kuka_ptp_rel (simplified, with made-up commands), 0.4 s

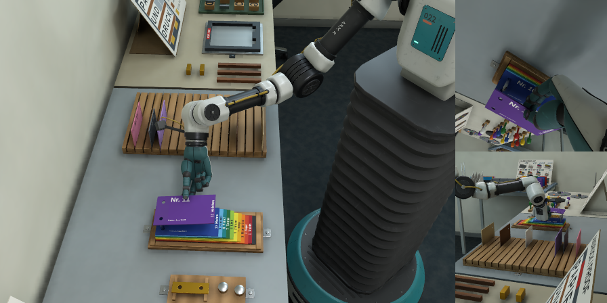R joints 29 14 66 52 -70 125, 628 -220 902, 69 72 -10, -12 -2 -99, 0, tips 15 42 124, 23 55 125, 7 55 125, -10 43 56, -22 41 51. Torso joints 438. Base. Camera 976 411 1853, -41 -54 -74, -79 61 0

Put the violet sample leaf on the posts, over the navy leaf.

PTP_REL {A1 -0.21, A2 0.10, A3 -0.39, A4 1.04, A5 1.04, A6 -0.57}
